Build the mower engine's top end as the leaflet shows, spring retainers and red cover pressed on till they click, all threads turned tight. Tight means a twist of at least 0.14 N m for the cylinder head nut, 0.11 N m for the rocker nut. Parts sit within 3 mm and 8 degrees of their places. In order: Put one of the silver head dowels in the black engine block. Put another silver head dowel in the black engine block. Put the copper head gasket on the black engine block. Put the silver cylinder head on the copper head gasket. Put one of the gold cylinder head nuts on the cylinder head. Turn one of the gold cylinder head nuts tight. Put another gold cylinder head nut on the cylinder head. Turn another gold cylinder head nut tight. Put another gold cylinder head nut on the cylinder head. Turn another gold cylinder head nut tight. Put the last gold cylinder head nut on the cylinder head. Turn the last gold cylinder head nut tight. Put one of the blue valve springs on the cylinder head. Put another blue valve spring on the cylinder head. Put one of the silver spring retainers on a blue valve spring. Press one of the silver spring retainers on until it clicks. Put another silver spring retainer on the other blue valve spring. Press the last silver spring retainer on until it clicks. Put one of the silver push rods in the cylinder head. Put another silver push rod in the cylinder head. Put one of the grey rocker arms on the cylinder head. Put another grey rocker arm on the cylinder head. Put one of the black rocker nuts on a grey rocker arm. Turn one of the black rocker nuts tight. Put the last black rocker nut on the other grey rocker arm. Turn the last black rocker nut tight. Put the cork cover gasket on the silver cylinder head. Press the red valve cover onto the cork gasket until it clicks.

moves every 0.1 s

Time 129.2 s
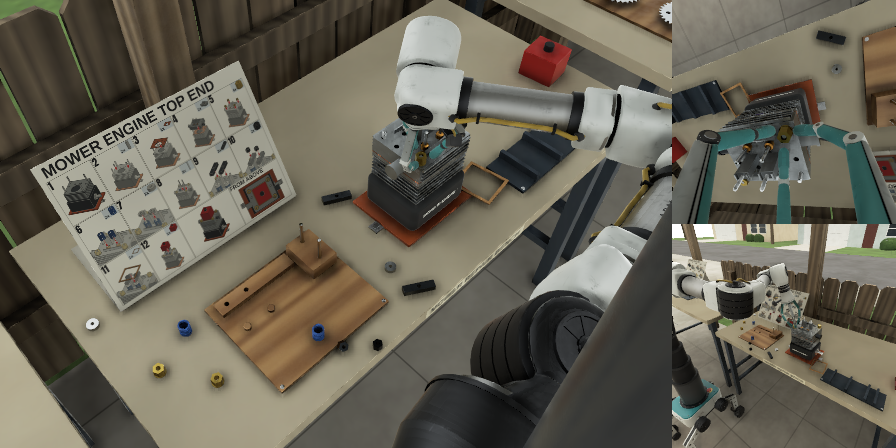C552 R536709447509596528401510496029t500480699i518511700m482510700e608639379

R500498498493427479500
R500498498494426479500e499501500
R500499498494426478500
R500498499494426479500
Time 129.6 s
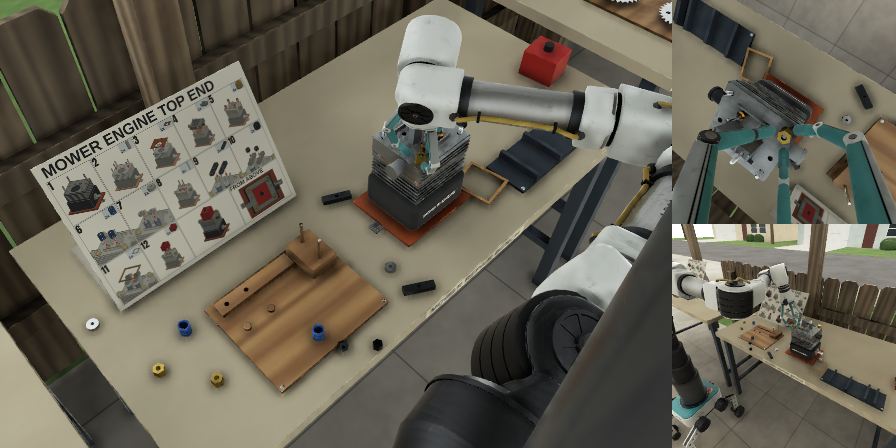C552 R536708447508596528438527427029t500480699i518511700m482510700e608639379

R500499498493426478500
R500499498493426479500
R500502498494426479500
R500505499494430480500t500502500i497498500m503498500e501501498
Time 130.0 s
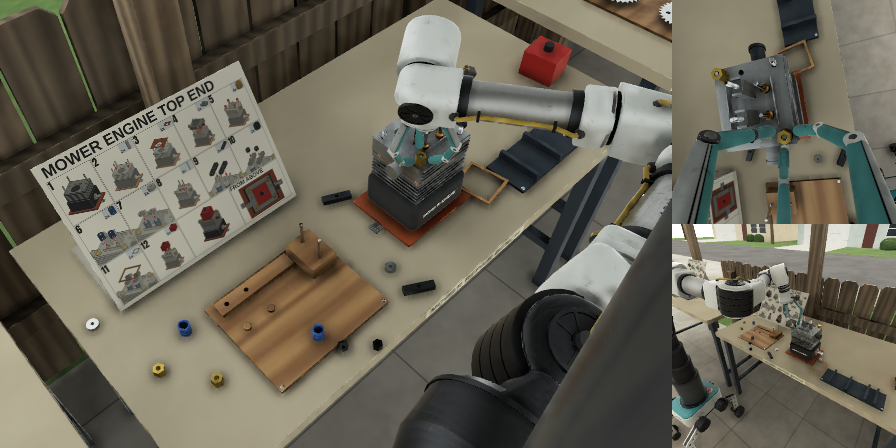C552 R536709447508596527515526405029t500480699i518511700m482510700e608638379

R501504499494448486500t500505500i495497500m505497500e499501501
R500502500493469493500m505497500e498503501
Rt500505500i495497500m505497500
Rt500505500i496498500m504498500
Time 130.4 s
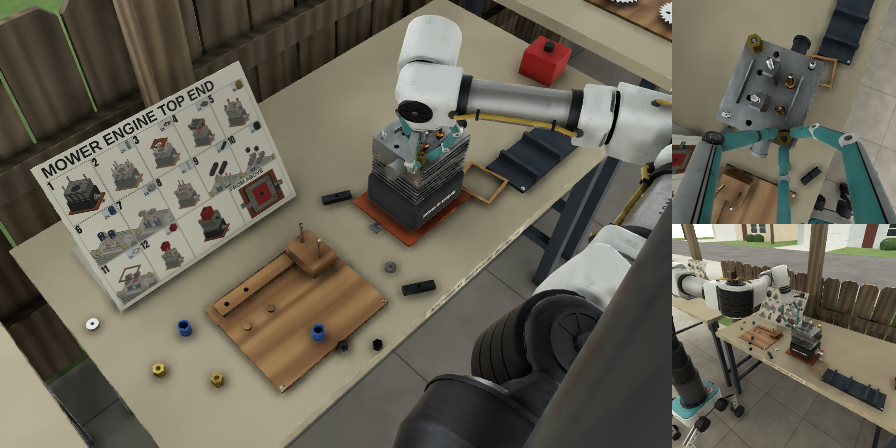C552 R536710447508597525558516420018t500485699i513508700m487507700e608638379

Rt500503499i494497498m506497498
Rt500507497i489494495m511494495
Rt500508497i488493495m512493495
Rt500511497i486492495m514492495
R500498499500504501500t500512496i484491494m514492495
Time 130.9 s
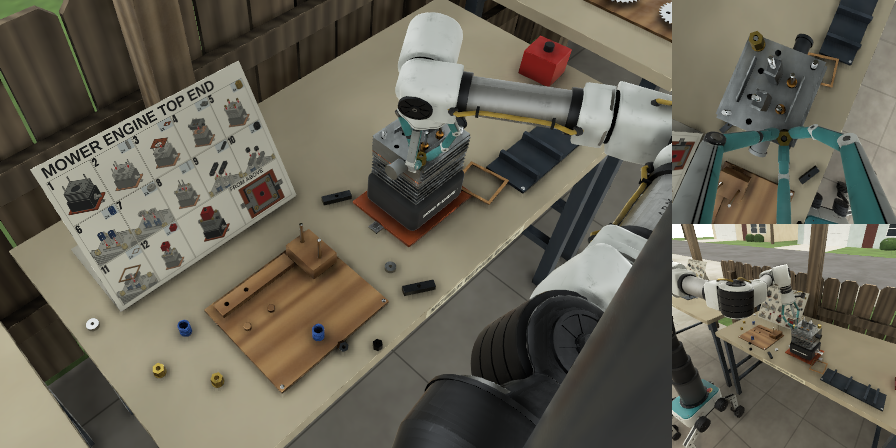C552 R536710447507597524558515420014t500487699i512507700m489506699e607638379

R500498499502523505500i483490493m515492494
R500498499504545511500t500512496m515491494
R500498498505562515500
R500498498506571517500
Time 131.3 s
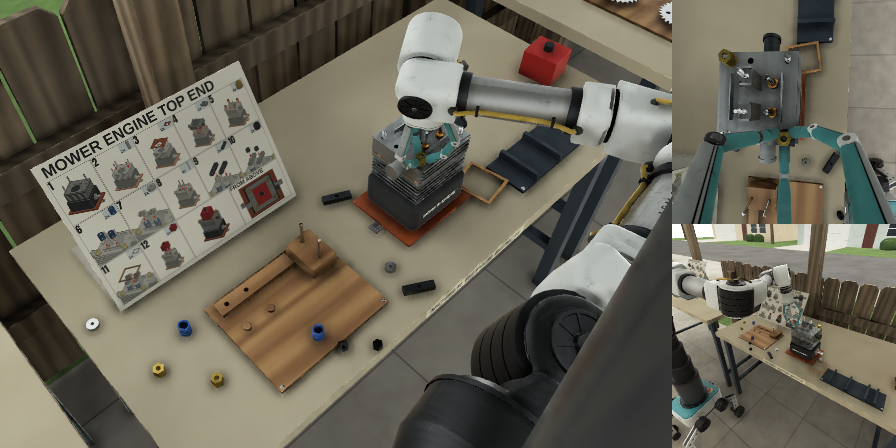C552 R536710447507597523516522404013t500487699i512506699m490507699e607638379

R500498498506574518500
R500498498506575518500
R500498498506576518500e501502498
R500498498506576519500t500511496i486494495m511491495
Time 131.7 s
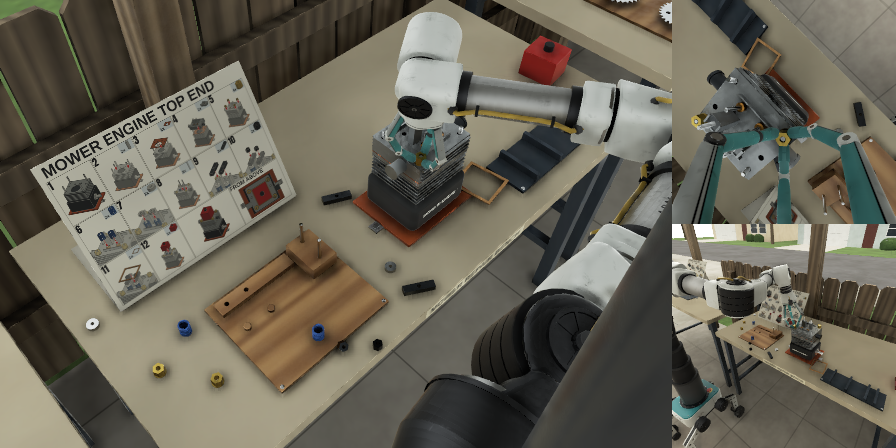C552 R536710447508597523439523424014t500486699i512505699m489506699e607638379

R500498499506576519500t500509497i488496497m509493497
R500499499506576519500
R500499499506576518500t500510497m510492496e500502499
R500499499506576518500
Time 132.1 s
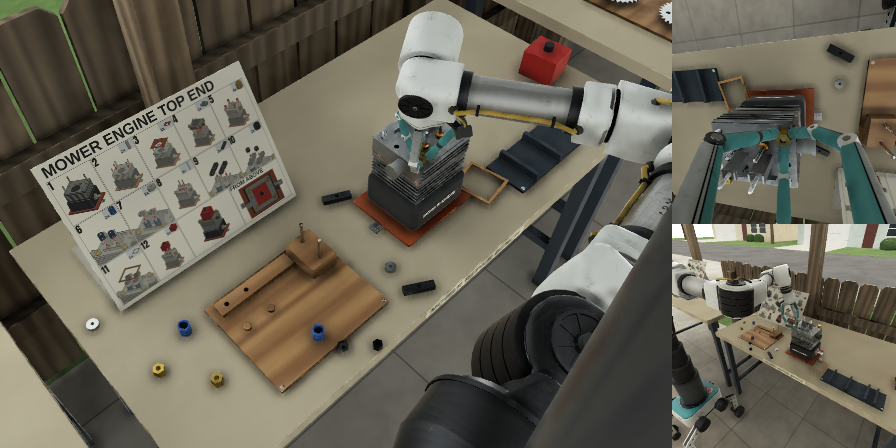C552 R536710447507597523401509495014t500487699i511506699m488506700e607638379

R500499499506576518500
R500499499506576518500i488495496m512492495
R500499498507576518500t500510496i487494495m513491494e501503498
R500499498507576518500
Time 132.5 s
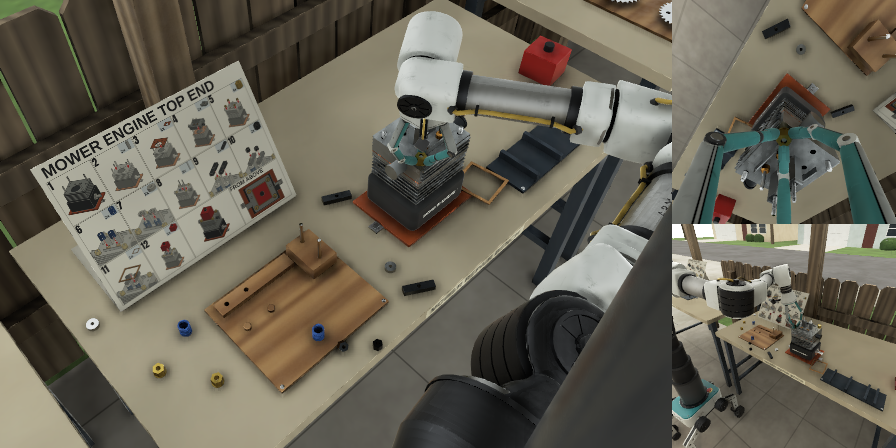C552 R536710447508597523428489569013t500488698i511507699m488507700e607638380

R500499498507576519500t500510497i486494495m514490494
R500499499506576519500i486493495m514489493
R500499499506576519500
R500499499506576519500i485493494m515489493e500503499
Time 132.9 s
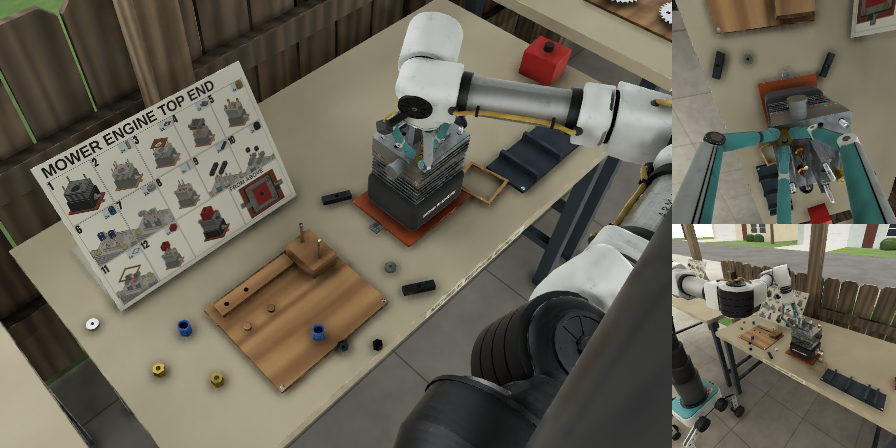C552 R536710447507597523503477597013t500488698i512507700m488507700e607639379

R499499499506576518500t500510497i484492494
R500499499507576518500t500511497i483492494m516488493
R500499499507576518500i483492493
R500499499507576518500e501503498
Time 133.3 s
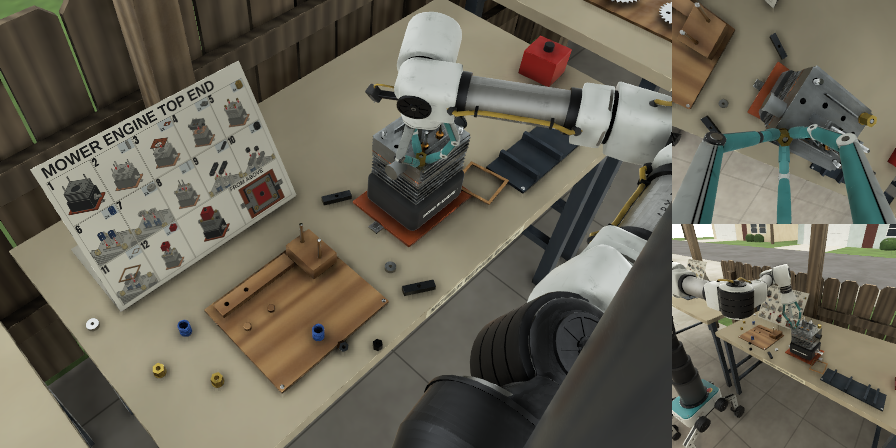C552 R536710447508597523576479562013t500488698i512507700m489507700e607639380

R500499499507576519500i482492493m515488493
R500499499506572518500t500508498i486494495m511491495
R500499499505553513500t500503499i495498498m504497499
R500500499503531508500t500500499i501500500m499500501
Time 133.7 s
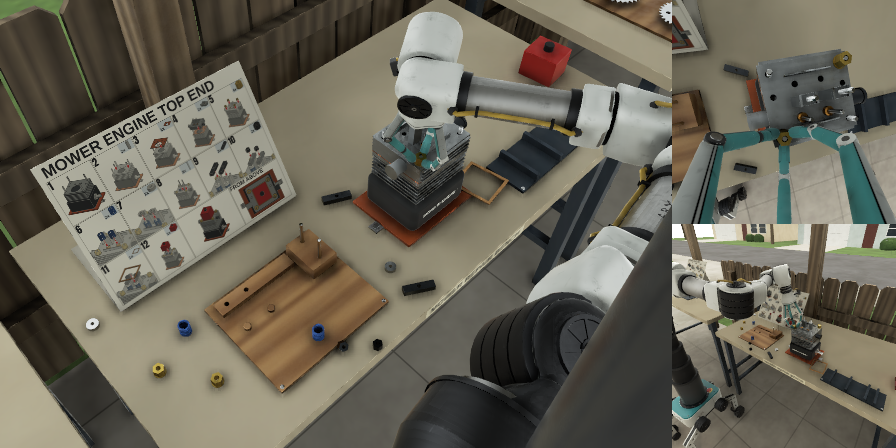C552 R536710447507597523600493496015t500487699i513507700m489507699e607639379

Rt500499500i501501500m499501501
R500499499t500498500i501501500m498501500
Rt500498500i502502500
R500498498500501500500t500494500i506504499m494503499
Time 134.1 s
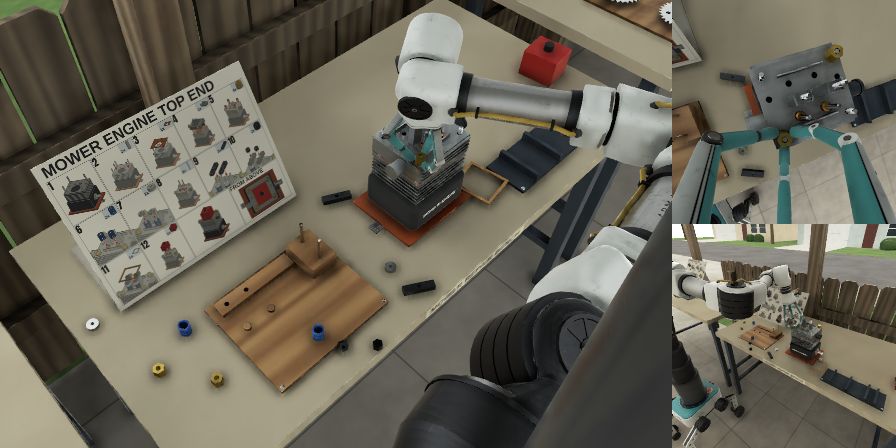C552 R536711448507597524599495489020t500484698i515508700m486509700e607640379

Ri505503499
Rm496502500
Rt500499501i500501500m499500500
hold
R500496498503500499500
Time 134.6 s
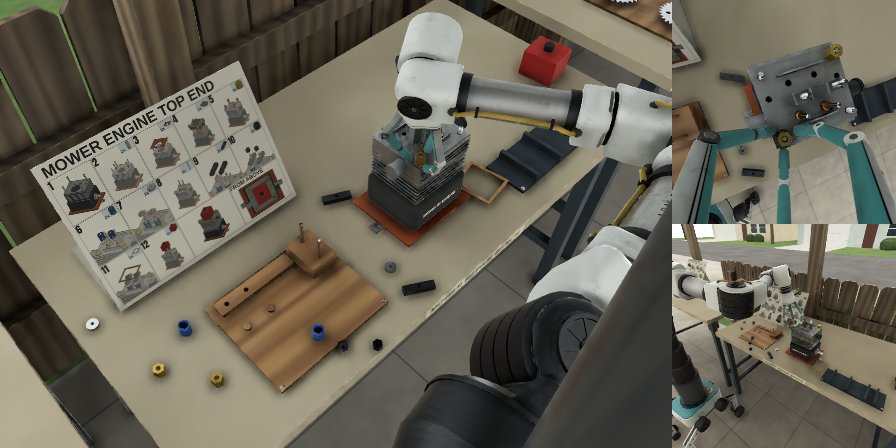C552 R536711447507597524599495489030t500479700i518511700m481511699e607639379

R499493497505500499500
R499493497i500499500
hold
hold
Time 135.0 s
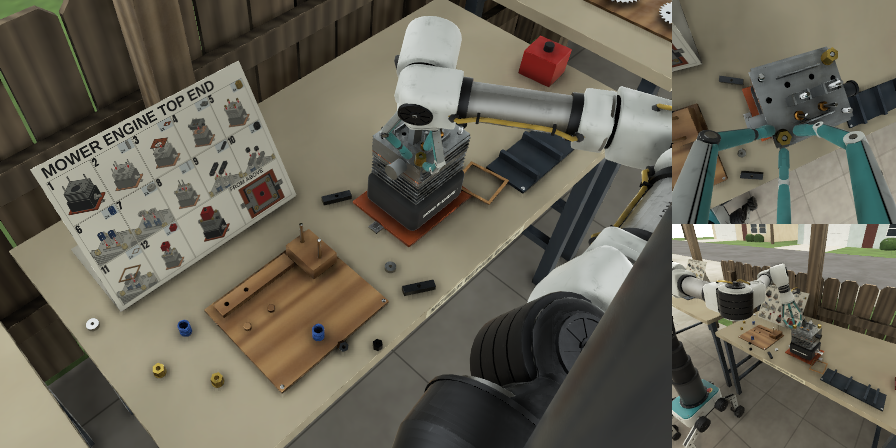C552 R536709447508596528599495488029t500479700i518510700m481511699e608640379

R500498499
hold
hold
R501498498498478493500
R500498498496456487500e499502500
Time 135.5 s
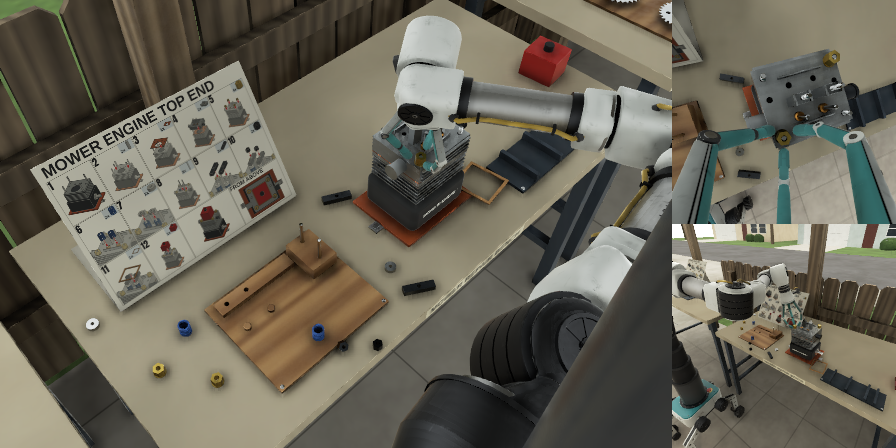C552 R536709447508596528600492498029t500479700i518510700m481511699e608640379

R500499498495437482500
R500499499494430480500
R501499499494428479500
R500498499493427479500
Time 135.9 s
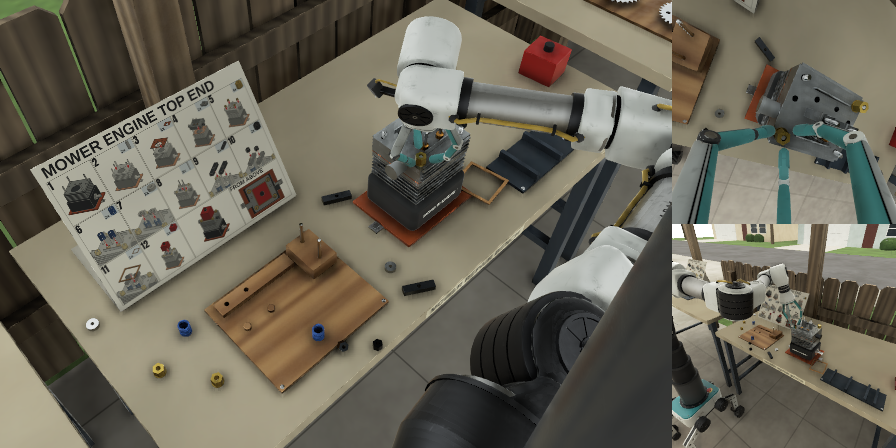C552 R536709447509596528572475565029t500479700i518510700m481511699e608640379

R500498498493426479500e500499500
R500498498493426478500
R500498498494426479500
R500499498494426479500
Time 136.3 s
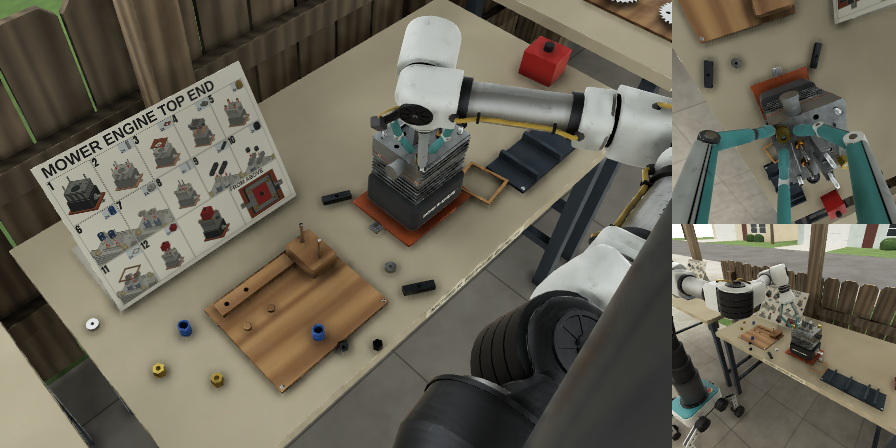C552 R536709447508596528498472596029t500479700i518510700m481511699e608639379

R500499498493426479500e500501499
R500499498493426478500
R500498499493426478500
R500498499494426478500
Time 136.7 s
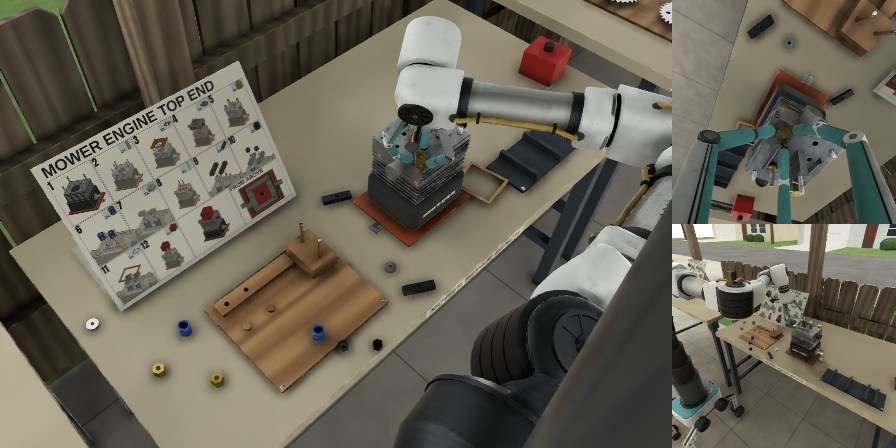C552 R536709447509596528425488566029t500479700i518510700m481511699e608639379

R500498499494426479500
R500499498493427479500e500501499
R500498498493427479500
R500499498493427478500
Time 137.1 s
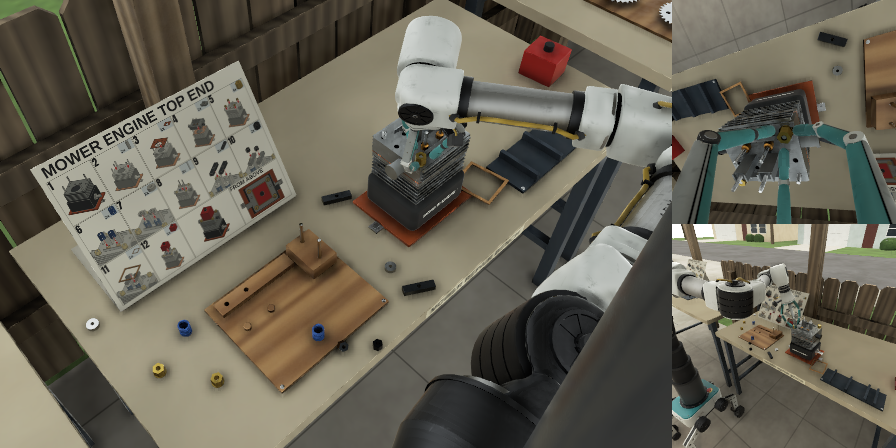C552 R536709447508596528401510493029t500479700i518510700m481511699e608639379

R500498499494426478500
R500499498494426479500
R500498498494426479500e501501498
R500499498493426479500
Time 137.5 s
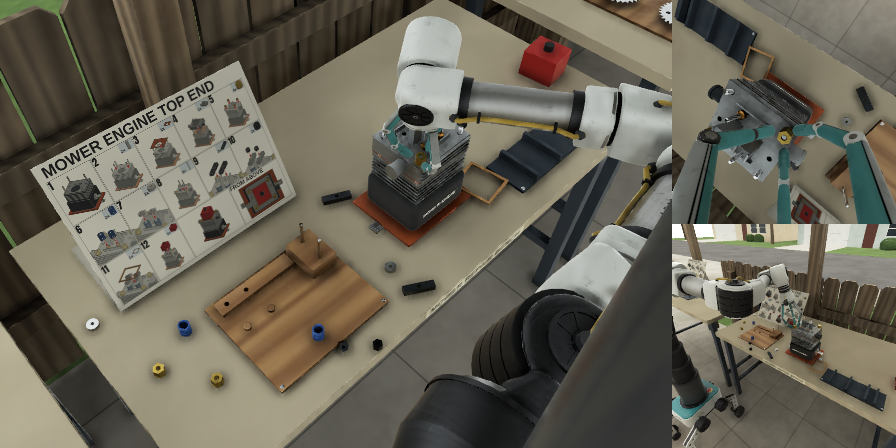C552 R536709447508596528439527425029t500479700i518510700m481511699e608638379

R500498499493426478500
R500499499493426478500
R500502498494426478500
R500504498494430480500t500503500i497499500m502499500e500501499
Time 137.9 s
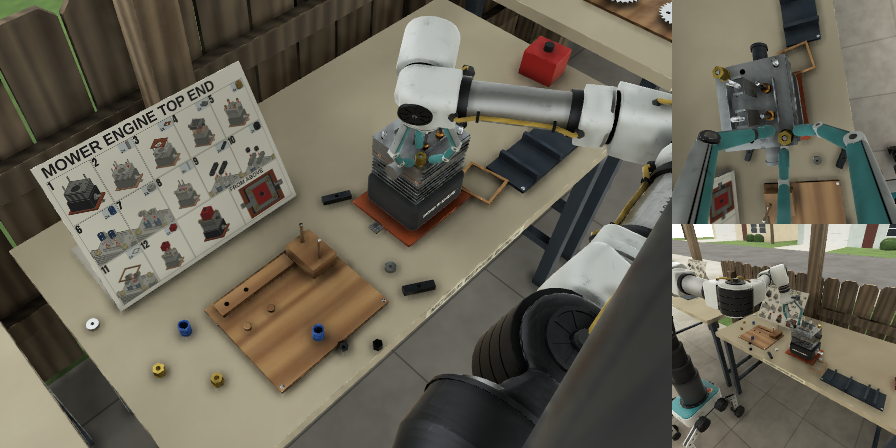C552 R536709447509596528517526405029t500479700i518510700m481511699e608637379

R500504499493448487500t500505500i495498500m507496500
R500502500493469494500t500505500m504498500
Rt500505500i496497500m504498500
Rt500505500i496497500m504498500
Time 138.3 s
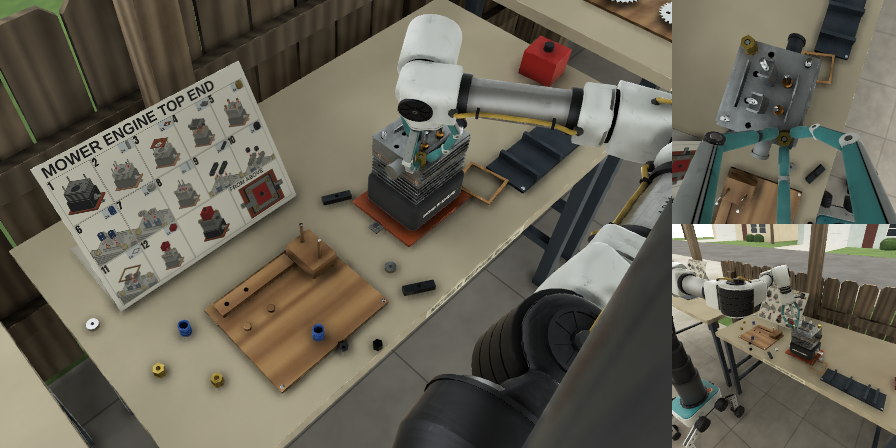C552 R536711447507597524551517416018t500486700i513508700m486508699e608638379

R500498498499499500500t500503498i495497498m505497498
Rt500507497i490495496m510494496
Rt500508496i489494495m511494495
Rt500510497i487493495m512494496
Rt500511497i486492495m513493496
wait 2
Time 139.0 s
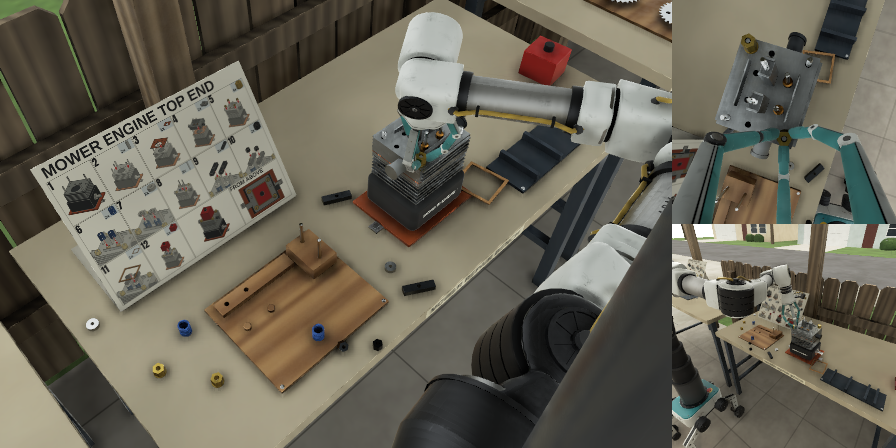C552 R536711447507597523552516416014t500487699i512507699m488506699e607638379

hold
hold
R500498498502522505500
R500498498504544511500
R500498498505563515500
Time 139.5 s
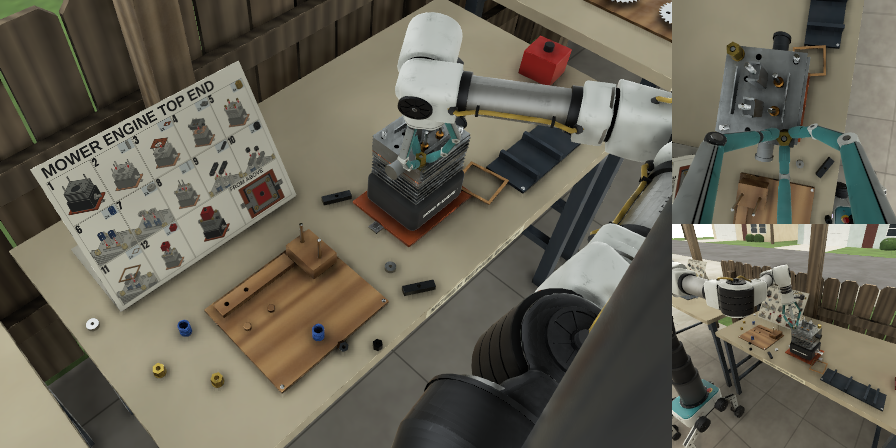C552 R536711447507597523528521406014t500487699i512506699m489507699e607637379

R500498498506570517500
R500498498506573518500e499503499
R500498498506574518500t500512496i485493494m512492495
R500498498506575518500m512491495
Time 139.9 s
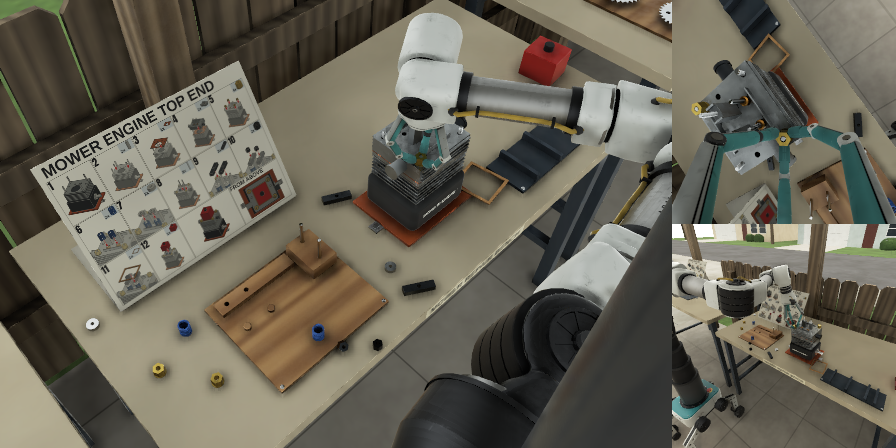C552 R536711447507597524451524416014t500486699i512505699m489507699e607638379

R500498498506575518500
R500498498506575518500
R500498498506575518500e500502499
R500498499506575519500i486494495m513490493
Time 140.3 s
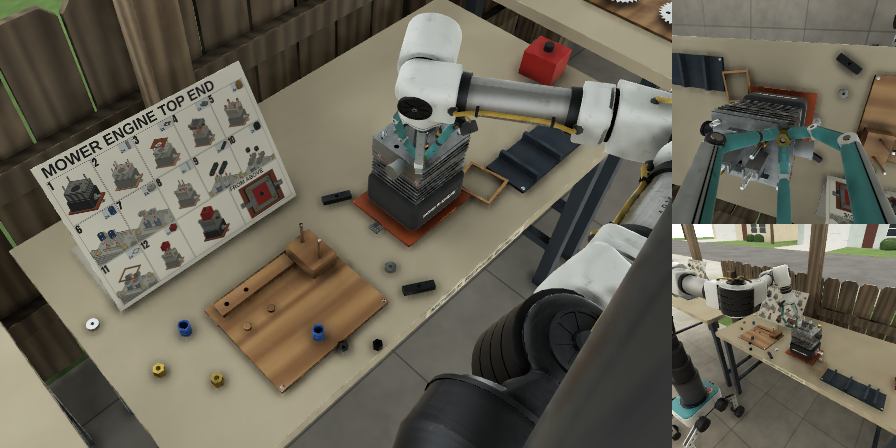C552 R536711447508597523403513479013t500487699i511505698m488507700e607638379

R500498499506575519500
R500498499506575518500
R500499499506574518500
R500499498506574518500e500502499
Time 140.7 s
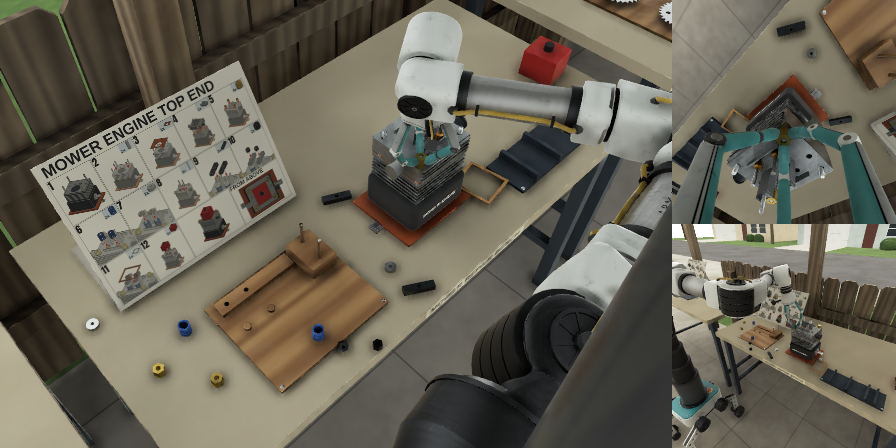C552 R536711447508597523417493556013t500487699i511506698m488507699e607638380

R500499498506574518500
R500499498506575518500
R500498499506575518500m515488493e501503498
R499499499507575518500
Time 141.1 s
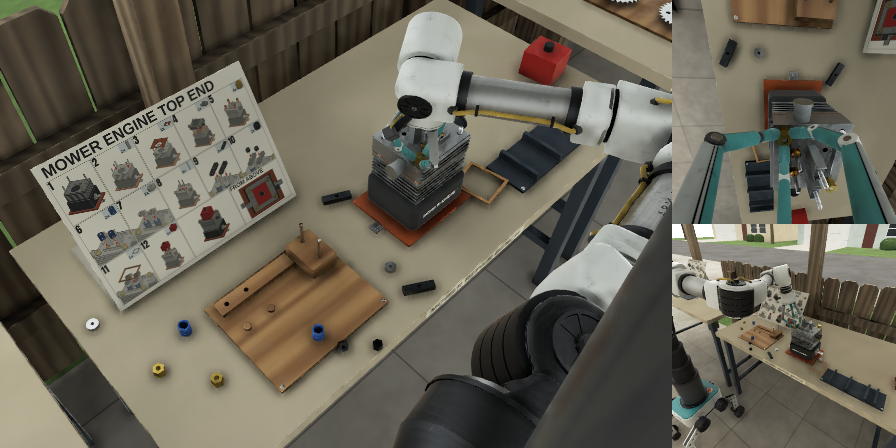C552 R536711447508597523484479596013t500488698i512507699m488507699e607638380

R500499499507575518500t500506498i490495496m510491495
R500499499507575518500
R500499499506575518500t500507498i488495496m511490495e500503499
R500499499506575518500t500507499i489496497m509491496
